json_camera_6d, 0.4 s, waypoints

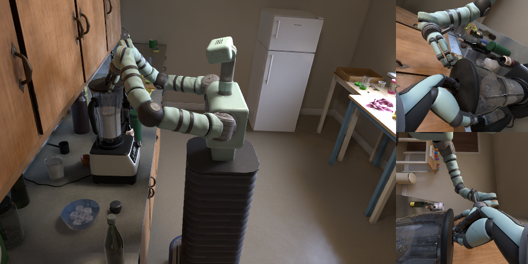R -384 -263 1420, -49 84 -23, 54 8 -84, 3, tips 12 32 104, 18 47 106, 4 47 105. L -392 -190 1343, -44 85 31, 38 48 -79, 49, tips 12 -8 104, 17 -68 105, 3 -71 105. Base. Camera 1036, 7 -86 -50
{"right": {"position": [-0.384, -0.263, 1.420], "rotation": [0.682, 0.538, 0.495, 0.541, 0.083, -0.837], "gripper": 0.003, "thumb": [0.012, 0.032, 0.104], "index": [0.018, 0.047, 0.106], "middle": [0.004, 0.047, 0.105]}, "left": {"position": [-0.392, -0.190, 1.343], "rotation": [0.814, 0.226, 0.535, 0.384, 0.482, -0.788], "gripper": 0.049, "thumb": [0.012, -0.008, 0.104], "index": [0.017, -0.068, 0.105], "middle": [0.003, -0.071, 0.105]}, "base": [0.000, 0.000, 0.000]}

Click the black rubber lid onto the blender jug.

{"right": {"position": [-0.385, -0.250, 1.428], "rotation": [0.683, 0.538, 0.494, 0.541, 0.082, -0.837], "gripper": 0.003, "thumb": [0.012, 0.032, 0.104], "index": [0.018, 0.048, 0.106], "middle": [0.004, 0.048, 0.105]}, "left": {"position": [-0.392, -0.186, 1.346], "rotation": [0.816, 0.228, 0.532, 0.381, 0.480, -0.790], "gripper": 0.034, "thumb": [0.016, -0.051, 0.091], "index": [0.017, -0.040, 0.097], "middle": [0.003, -0.054, 0.102]}, "base": [0.000, 0.000, 0.000]}
